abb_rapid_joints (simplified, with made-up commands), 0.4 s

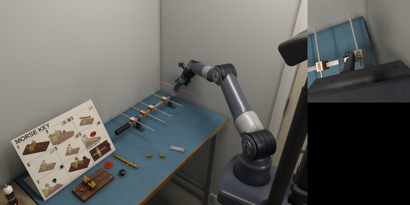R joints 41 66 36 22 50 -41, 670 -442 114, 55 -10 -83, -17 -99 1, 23. Torso joints 517. Base. Camera -30 969 994, 45 -72 -54, -85 -52 -2
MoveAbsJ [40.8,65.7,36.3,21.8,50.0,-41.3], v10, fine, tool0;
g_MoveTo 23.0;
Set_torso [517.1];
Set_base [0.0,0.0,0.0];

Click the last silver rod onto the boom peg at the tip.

MoveAbsJ [40.8,66.8,36.7,22.3,48.7,-42.0], v40, fine, tool0;
g_MoveTo 0.0;
Set_base [-0.1,0.1,0.0];
